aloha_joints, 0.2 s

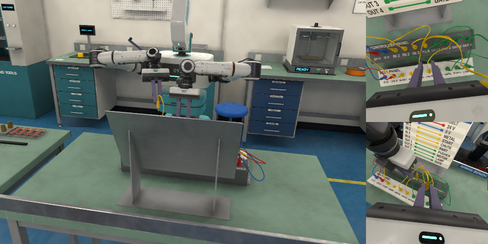R joints 106 31 -80 128 -114 82 75, 458 -2 276, 67 32 -67, 43 -90 0, 12. L joints 109 33 -94 101 -88 89 73, 505 131 194, 26 2 -97, 10 -100 0, 27. Torso joints 359. Base. Camera 1675 448 725, -89 -24 -39, -27 96 3
[1.900, 0.581, -1.638, 1.762, -1.531, 1.550, 1.275, 0.21, 1.850, 0.535, -1.399, 2.231, -1.995, 1.425, 1.309, 0.10, 0.359, 0.000, 0.000, 0.000]

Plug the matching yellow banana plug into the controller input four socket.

[1.982, 0.575, -1.607, 1.683, -1.429, 1.635, 1.206, 0.26, 1.828, 0.345, -1.456, 2.157, -2.090, 1.450, 1.422, 0.00, 0.360, 0.000, 0.000, 0.000]
